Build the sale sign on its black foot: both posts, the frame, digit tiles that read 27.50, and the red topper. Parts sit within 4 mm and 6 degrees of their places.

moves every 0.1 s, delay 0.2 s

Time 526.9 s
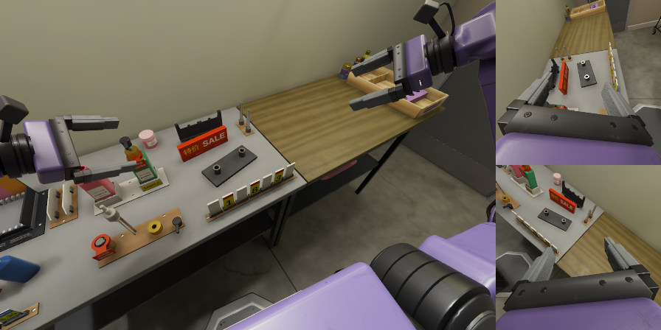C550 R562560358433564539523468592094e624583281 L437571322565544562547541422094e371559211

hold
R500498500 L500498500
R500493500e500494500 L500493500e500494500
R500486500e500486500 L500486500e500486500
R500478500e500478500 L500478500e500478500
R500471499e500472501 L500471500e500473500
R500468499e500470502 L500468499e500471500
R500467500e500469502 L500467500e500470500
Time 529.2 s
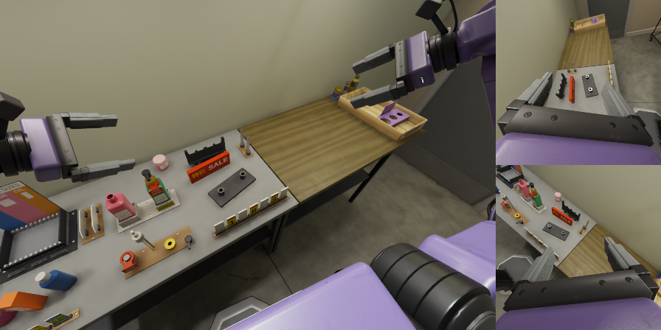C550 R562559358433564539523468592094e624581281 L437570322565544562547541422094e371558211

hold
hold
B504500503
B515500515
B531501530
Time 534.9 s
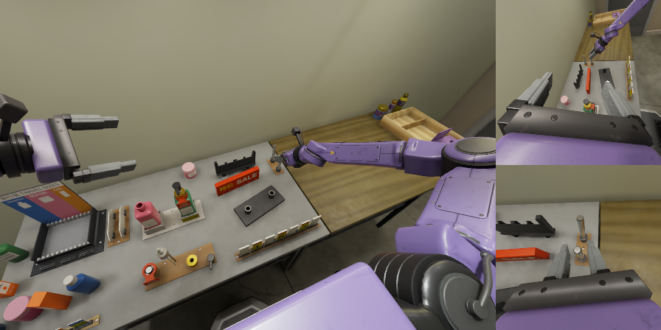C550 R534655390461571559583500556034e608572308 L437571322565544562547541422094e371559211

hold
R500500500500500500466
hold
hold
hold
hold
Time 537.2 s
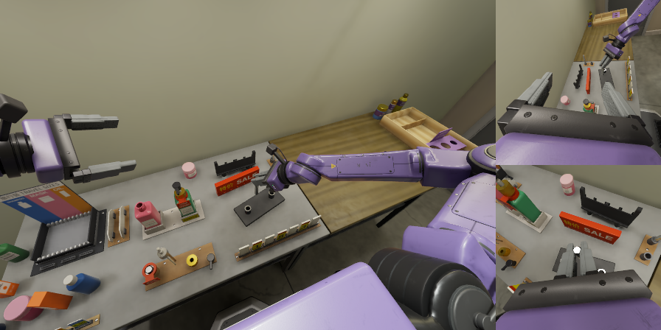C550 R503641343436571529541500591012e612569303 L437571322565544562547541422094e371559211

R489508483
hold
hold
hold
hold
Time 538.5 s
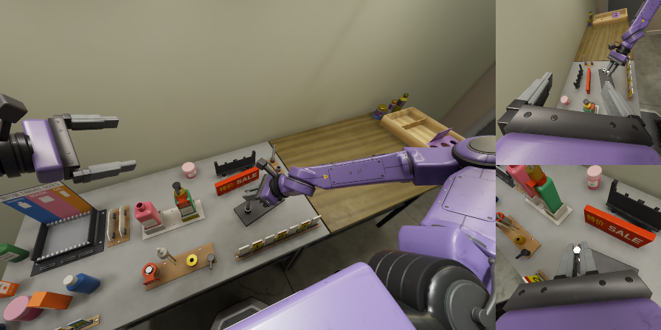C550 R499645337433571524534500594012e609569306 L437571322565544562547541422094e371559211

R500508500
R500507500
R500507500
R500507500
R500508500
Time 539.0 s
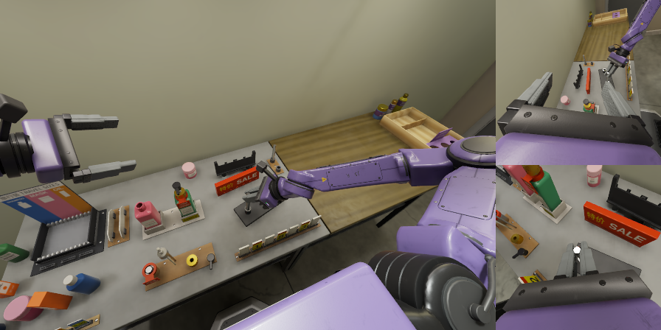C550 R499648337433571524534500594012e608570307 L437571322565544562547541422094e371559211

R500508499
R500508500
R500508499
R500508500
hold
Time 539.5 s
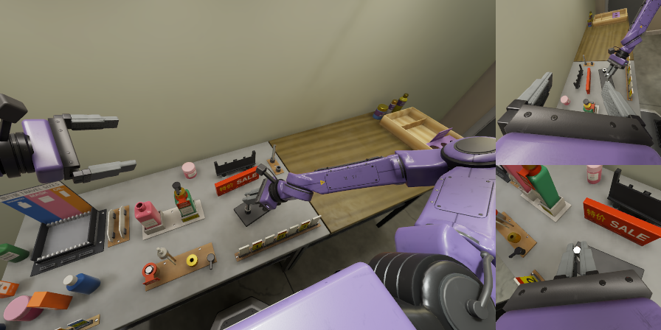C550 R499651336433571524534500594012e608572308 L437571322565544562547541422094e371559211

hold
hold
hold
R500501500500500500522
hold
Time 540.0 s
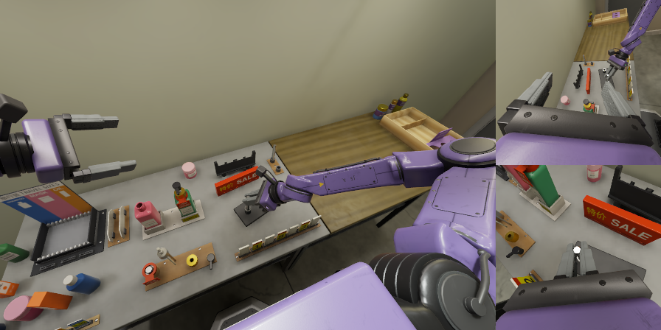C550 R499653336433571524534501594013e607572309 L437571322565544562547541422094e371559211

hold
hold
hold
hold
hold
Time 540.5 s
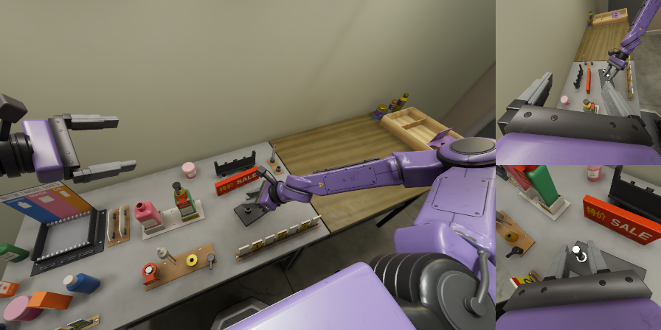C550 R499653336433571524534501594034e607572309 L437571322565544562547541422094e371559211

hold
hold
hold
hold
R500490500
R501480501
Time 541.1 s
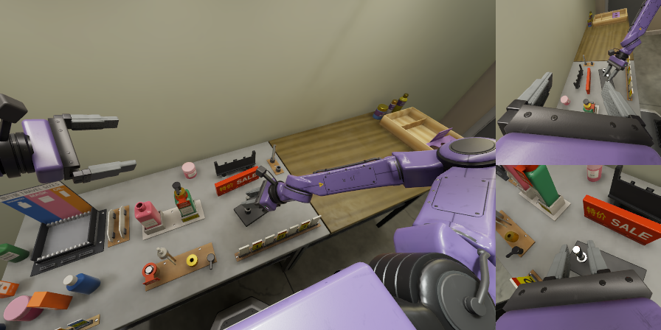C550 R499653336433571524534501594034e607572309 L437571322565544562547541422094e371559211

R503469505500501500500
R506465511500503500500
R512470524500507500500
R519480537500511500500
R524489549500514500500
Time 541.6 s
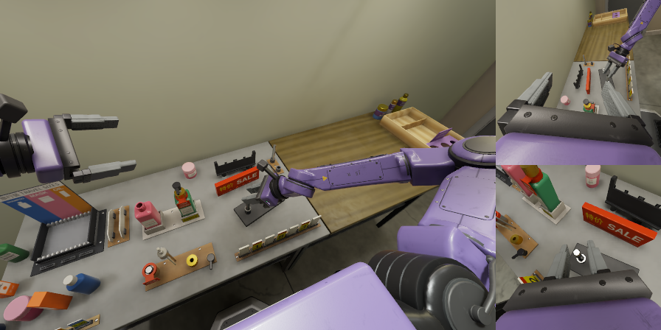C550 R500644339434571525536500593034e610568305 L437571322565543562547541422094e371559211

R529496556500516499500
R531499561500517500500
R532502563500518500500
R533503565501519500500
R534504565501519499500
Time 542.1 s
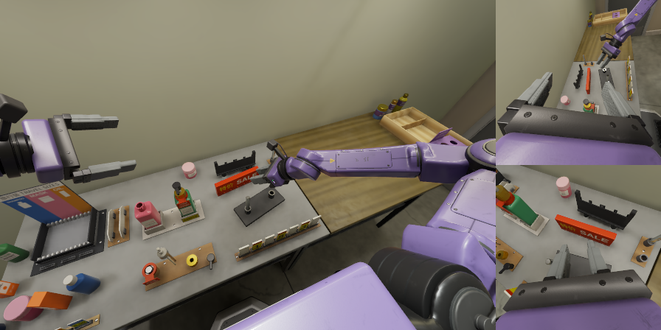C550 R510641358440571537553501585034e612568303 L437571322565544562547541422094e371559211

R536505566501519499500
R535506566500519500500
R534505563500519500500
R531505558500517500500
R525504546501514500500
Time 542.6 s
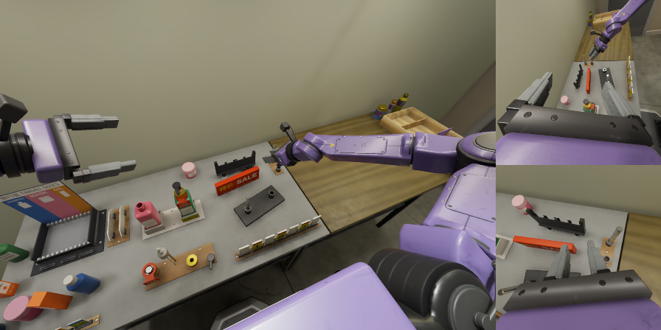C550 R523642384451571551573500569034e607566308 L437571322565544562547541422094e371559211

R518502534501510500500
R511501519
hold
R502500503
hold
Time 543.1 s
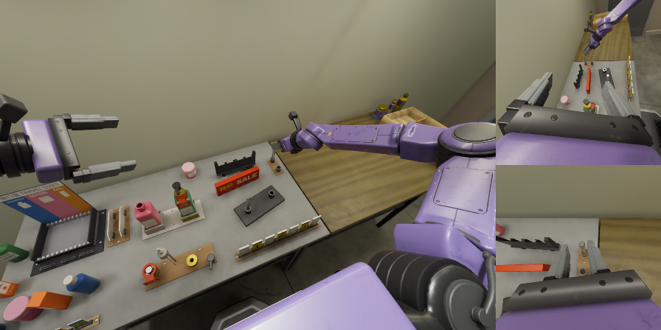C550 R531644399460570558583500556034e603566312 L437571322565544562547541422094e371559211

hold
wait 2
R498507502
R497514505
R495522509
R493527511
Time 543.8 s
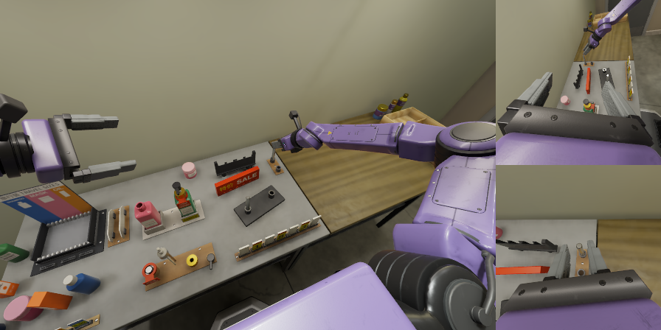C550 R531645400460570559583500556034e602566313 L437571322565544562547541422094e371559211

R493525510500501500500
R494521508
hold
R499506502500500500500
hold
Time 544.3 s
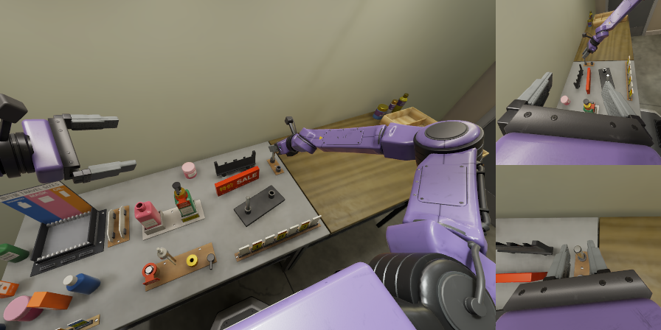C550 R529654403461571559583500556034e597570317 L437571322565544562547541422094e371559211

hold
hold
hold
R500500500500500500466
hold
hold
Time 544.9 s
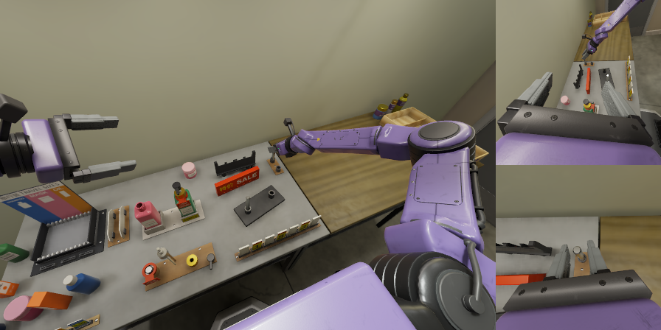C550 R529655404460571559583500556027e596570318 L437571322565544562547541422094e371559211

hold
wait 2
R500490500
R500480499
R499469491
R497466480
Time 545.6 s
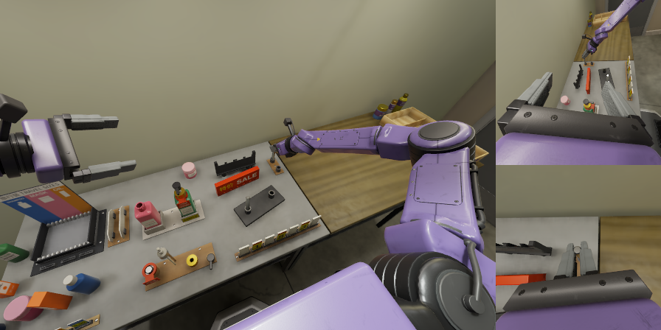C550 R529654404460571559583500556012e597569317 L437571322565544562547541422094e371559211

R496470464
R494478451
R493485440
R492490434
R491494430
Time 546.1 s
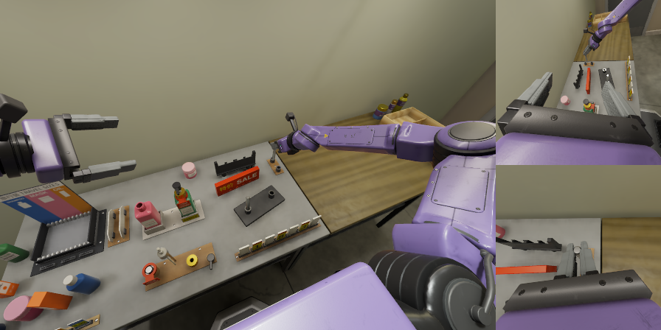C550 R528642390461571559583500556012e607567309 L437571322566543562547541422094e371559211

R491497428
R491500430
R492503435
R493507450
R495509465
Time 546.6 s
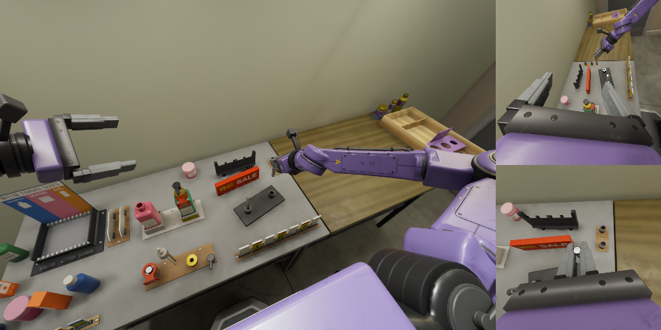C550 R525641366461571559583500556012e617574297 L437571322566543562547541422094e371559211

R497509481
hold
hold
hold
hold
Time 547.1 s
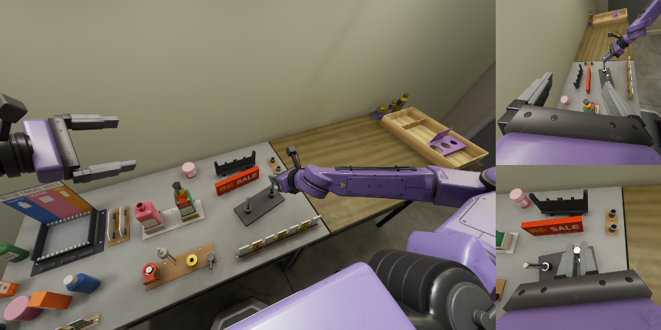C550 R523644355460571559583500556012e619576294 L437571322565544562547541422094e371559211

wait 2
R500501500
R501503500
R501505500
R501507500
R500508500
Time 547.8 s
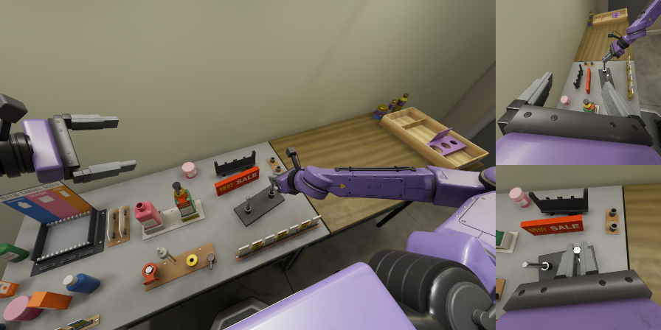C550 R523644355460571559583500556012e619576294 L437571322565544562547541422094e371559211

R500508500
R500508499
R500508499
R500508500
R500508500
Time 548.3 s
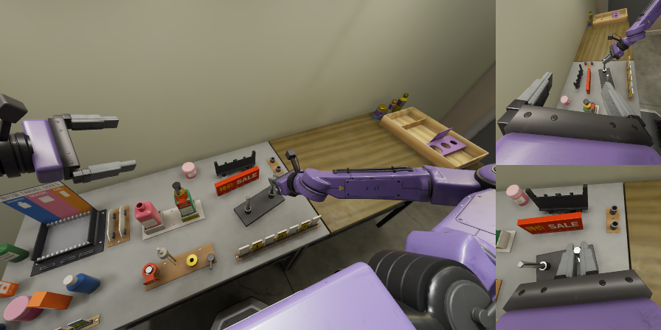C550 R523648354460571559583500556012e618576296 L437571322565544562547541422094e371559211

R500508500
R500508500
R500508500
R500507500
R500508499
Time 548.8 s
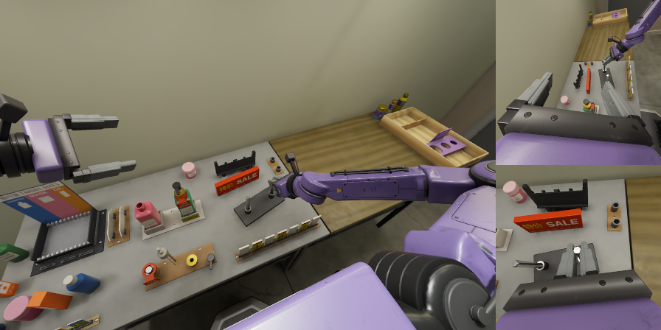C550 R523651355460571559583500556012e616575298 L437571322565544562547541422094e371559211

R500506499
R500504500
hold
R500500500
hold
